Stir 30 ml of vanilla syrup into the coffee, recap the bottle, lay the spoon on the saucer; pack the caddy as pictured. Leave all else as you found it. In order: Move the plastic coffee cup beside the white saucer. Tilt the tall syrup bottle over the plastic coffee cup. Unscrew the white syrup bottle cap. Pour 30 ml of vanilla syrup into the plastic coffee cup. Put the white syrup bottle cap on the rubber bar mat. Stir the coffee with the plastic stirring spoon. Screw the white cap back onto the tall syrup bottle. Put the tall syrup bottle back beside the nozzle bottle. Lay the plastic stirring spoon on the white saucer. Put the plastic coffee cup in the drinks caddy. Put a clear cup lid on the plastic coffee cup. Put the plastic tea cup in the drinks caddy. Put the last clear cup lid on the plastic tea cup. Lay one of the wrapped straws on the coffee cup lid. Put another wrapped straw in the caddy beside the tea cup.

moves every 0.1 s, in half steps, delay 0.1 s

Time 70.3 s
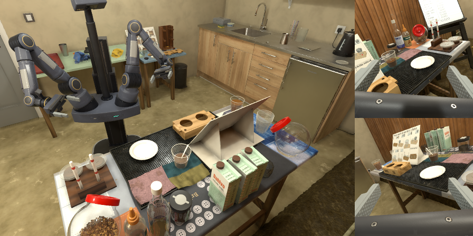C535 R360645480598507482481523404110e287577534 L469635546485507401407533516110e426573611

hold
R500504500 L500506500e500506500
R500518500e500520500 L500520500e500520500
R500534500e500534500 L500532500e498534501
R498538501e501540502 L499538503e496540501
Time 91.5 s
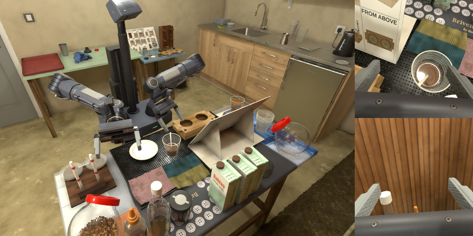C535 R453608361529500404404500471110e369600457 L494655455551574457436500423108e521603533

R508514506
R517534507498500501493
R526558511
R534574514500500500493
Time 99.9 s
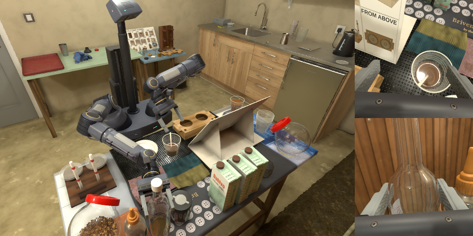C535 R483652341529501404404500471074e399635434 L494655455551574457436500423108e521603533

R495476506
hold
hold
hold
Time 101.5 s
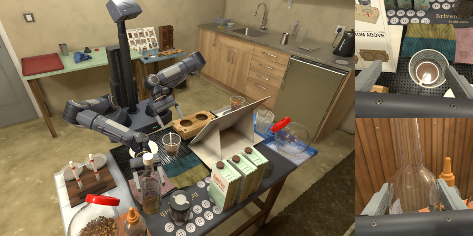C535 R473646364534498406406496466074e382621439 L492650453544570444413517453102e523601539

R479490580479474521500 L483468493511566474500e524508530
R484496574479468526500 L481468493512568471497
R484496576477466526500 L479468494511570469500
R482496577477466526500 L477468495513570469497
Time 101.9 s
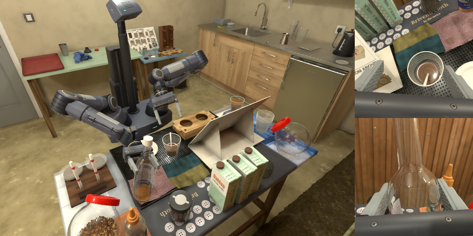C535 R469645380554493416418474449074e370613446 L488643451527567431408539501096e528602545

R483496579477468526500 L479468494514570470500e527522512
R483496579477468526500 L479466494511570469497e530530503
R483496579477466526500 L480466496509570468500e526530496
R482498577477468526500 L478466496506568465497e520528491
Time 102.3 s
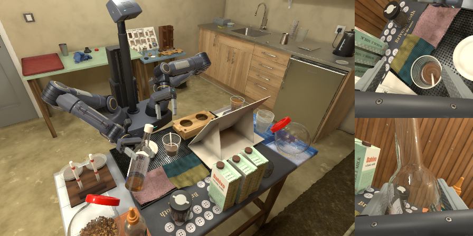C535 R465645396574493433438452438074e359607455 L483636449507570429432556548090e533607547

R480500577477468526500 L478464496503570463500
R484498568479472521500 L478462496499568463497
R485498557481476519500 L478460496494568460500
R489498543486482515500 L477460495491566459497
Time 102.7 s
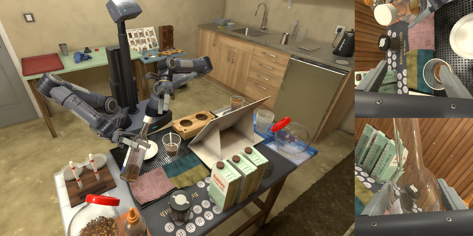C535 R462646410586497450461434436074e351603464 L478628448490570429481569570084e536612544

R493498530491488511500 L477458495490564461500
R497498518494492506500 L477458495487566460497
L480460496488562462500e497520463
L480464498489558464497e492516463
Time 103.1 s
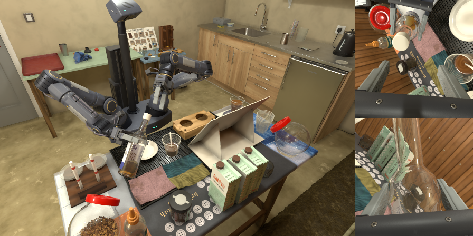C535 R461646414589500455468430436074e350602467 L474620447476569432534572561078e535616537

L483470499490550469500e489510466
L482478495492542473497
L482492489493534479500
R499496503 L483510480496520489497
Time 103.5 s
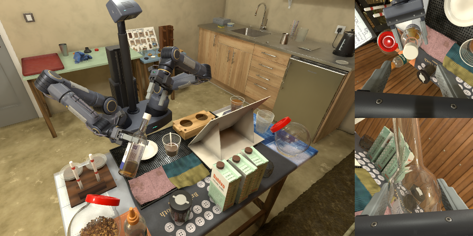C535 R461646414589500455468430436074e350602467 L470616445469570436564565540072e533617530

L486524477
L491516486500500500497
L497504497
L501498502498500501497
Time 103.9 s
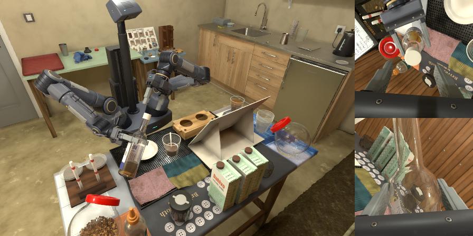C535 R461646414589500455468430436074e349602467 L468619441468571437567564538066e531619527

hold
L501500504500500500497
hold
L499498503500498500497
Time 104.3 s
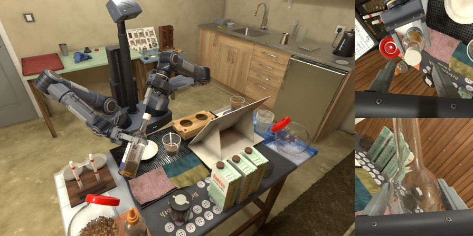C535 R461646414589500455468430436074e349602467 L468619441468571437567564538060e532619527

hold
R501496504 L501498504500500500497
hold
R501496502496500501500
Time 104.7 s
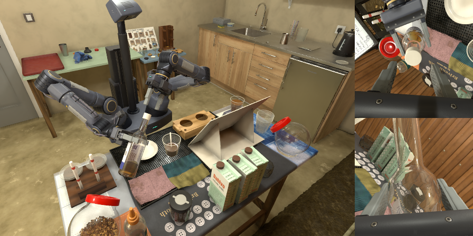C535 R461646414589500455468430436074e350602467 L468619441468571437566564538054e532619527

R501496502 L499498503
hold
L495506497499498498496
L488516489497494499500
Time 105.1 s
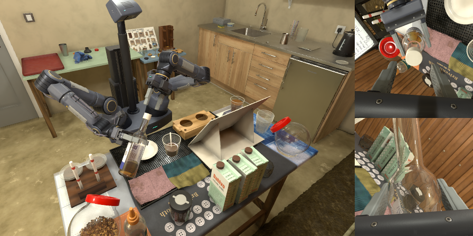C535 R461646414589500455468429437074e350602467 L468620441469571437566564539050e531619527

L481526481498494501497
L480532475500494500500
L483532474500496500497
L486528477
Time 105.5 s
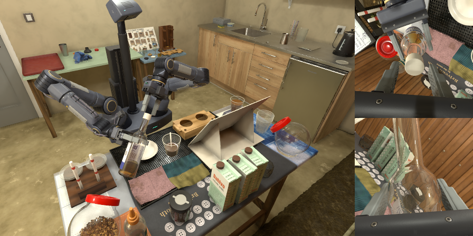C535 R461646414589500455468429437074e350602467 L464626435472571435565564541044e529620523

L493518485
L496506495
L500500500500500500460
L501498504500500500460
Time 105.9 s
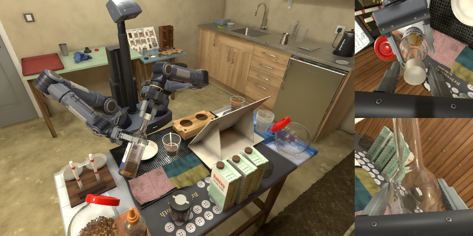C535 R461646414589500455468430437074e350602467 L463629433472571435565564541033e529621521

L499498503500500500467
hold
L499498503505484515500
L501498504517458541500
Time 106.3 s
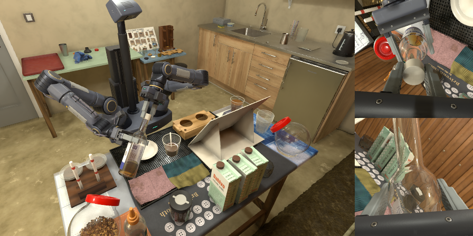C535 R461647414590500456469430436074e349602467 L463629433472571435561565544032e529621522

L501496502525436559500e499496504
L499496503527428567500
R499496503 L499496503525428567500
L499496503525428566500
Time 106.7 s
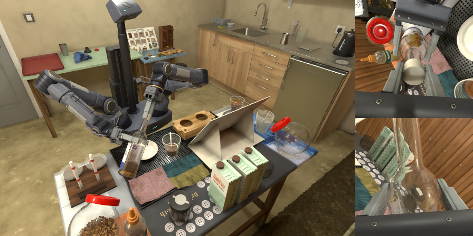C535 R461646414590500455468429437074e350602467 L463629433472571436499567574032e528619523

L501496502524430564500
L500496500524430564500
L500496500525428566500e500492508
L501496502524428564500
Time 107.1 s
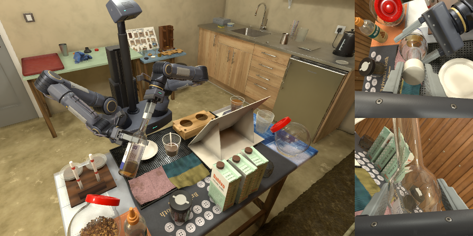C535 R461646414590499456468429437074e349602467 L463629433471572437436535569032e528616525

L501496502524428562500
L503496501524428562500
L502496499524428564500
L502496499524428564500
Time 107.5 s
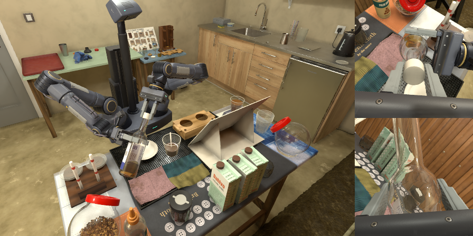C535 R461646414590499456468429437074e349602466 L462629433470572437405485528032e527613527

L503496501524426562500e498484513
L503496501523428560500
L504496501526426561500
L504498501526426563500
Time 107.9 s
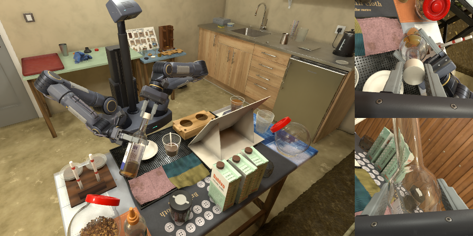C535 R461646414590499456468430437074e349602466 L462629433470571436422443474032e526610530

L504498501526426563500
L504498501527428561500
L504498501527428559500
L505498503527428561500
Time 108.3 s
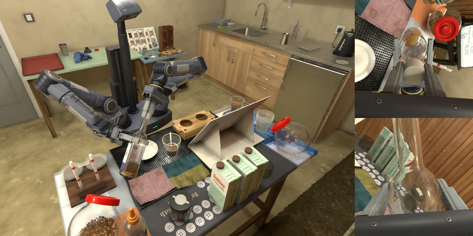C535 R461646414590500455468430436074e350602466 L462628433470570436480429432032e524605533

L505498503521444546500
L505498503511470522500
hold
hold
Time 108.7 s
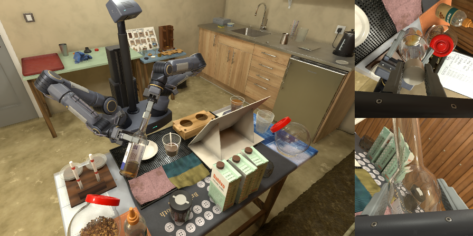C535 R461646414589500455468430436074e350602466 L462628433470570435513436425032e523603535

L503500503501498497511
hold
hold
hold
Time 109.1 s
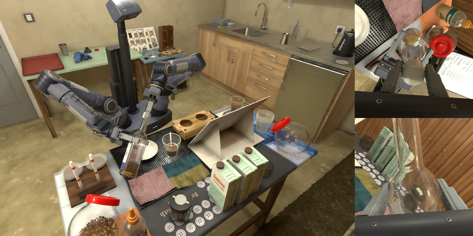C535 R461646414589500455468429437074e350602467 L463628433471570435514436424043e523603535

L501498502498506492500
L501498502487530471500
L499498503477556446500
L499498504471570436500e515526481
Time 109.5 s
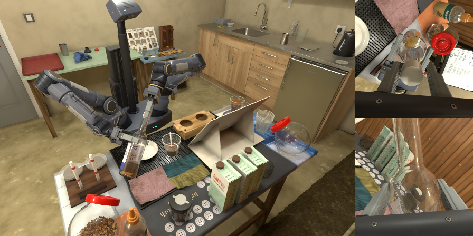C535 R461646414589500455468429437074e350602467 L463628433472570435484430431043e524604534

L501498504471574434500
L503500503471572434500
L501498502470574432500
L499498503471572434500
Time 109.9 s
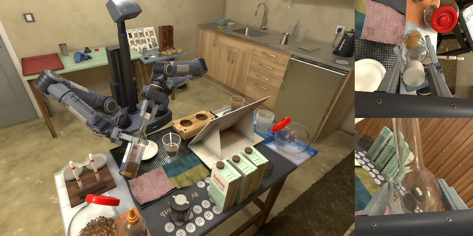C535 R461646414589500455468429437074e350602467 L463628433471571435423443472043e526609530

L499498503471572434500
L499500504470572432500
L501498502471572434500
L501498502471574434500
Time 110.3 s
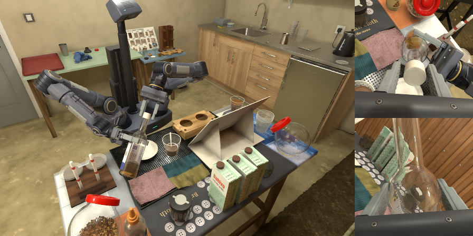C535 R461646414589500455468429437074e350602467 L463628433472571435405488528043e527613528

L501498502471572434500
L499500504470574432500e504520486
L499498504470574432500
L501498502471572434500
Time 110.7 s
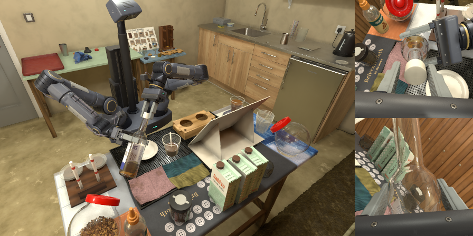C535 R461647414589500455468429437074e350602467 L463628433471571435439539569043e528616525

L501498502472568438460
L499500503484542461460
L501498504493516485460
hold
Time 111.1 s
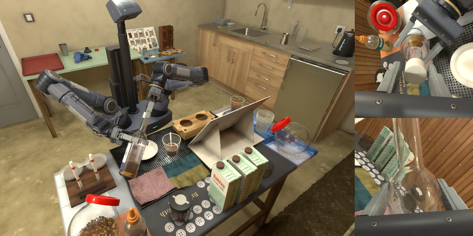C535 R461646414589500455468429437074e350602467 L463628433471571435479561576035e528618524

L501498502498500501465
hold
L501496502502494506500
L501496502511468528500
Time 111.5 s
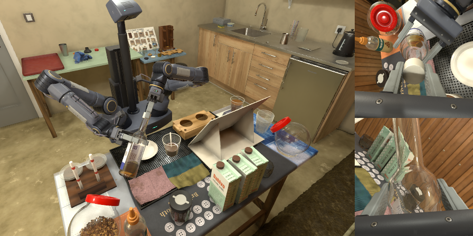C535 R461646414589500455468430436074e350601467 L463629433471571435478561576032e529618524

L501496502523442552500e499494504
L501496502527428565500
L501498502527426567500
L501496504527426567500
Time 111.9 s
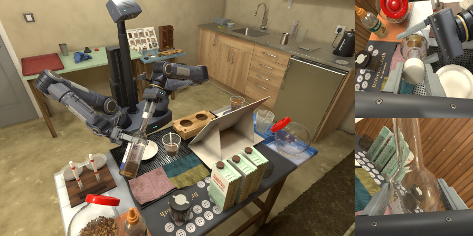C535 R461646414589500455468430436074e350601467 L463629433471571436424524561032e528615525

L501496502527428565500
L501496502527428567500
L501496502525426567500
L503496501525426566500e495486512
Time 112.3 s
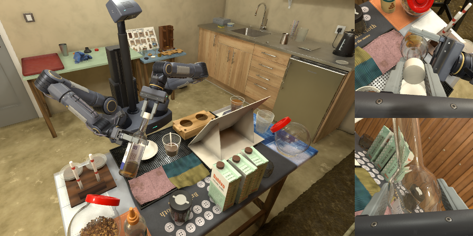C535 R461646414589500455468430437074e350601467 L463628434471571436405472512032e527612528

L503496501527426565500
L503496501527426565500
L503496501527424567500
L503496501527426565500
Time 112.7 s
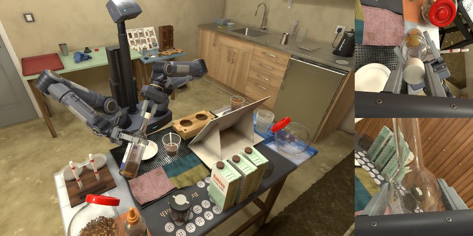C535 R461646414589500455468429437074e350601467 L463628434471571436437435457032e526608531

L503496501527424567500
L503498503527426565500
L503498503526432561500
L504494505516458539500
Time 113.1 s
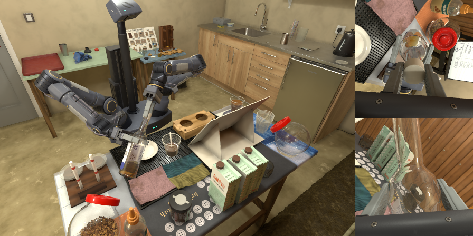C535 R461646414589500455468429437074e350601467 L463628434471570435503433426032e523603535

L504492507
L504494507501496502500
hold
hold
